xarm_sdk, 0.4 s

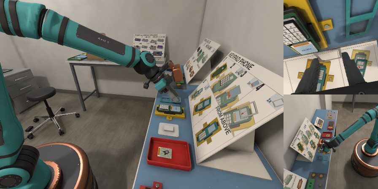R 611 517 65, 67 19 -72, -27 96 0, 41. Camera 728 -37 380, -42 77 -48, 88 47 -2
arm.set_servo_cartesian([611.0, 517.2, 64.5, 179.6, 43.8, -164.7])
arm.set_gripper_position(314)

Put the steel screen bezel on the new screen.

arm.set_servo_cartesian([624.2, 476.4, 51.9, 179.9, 43.9, -164.7])
arm.set_gripper_position(9)
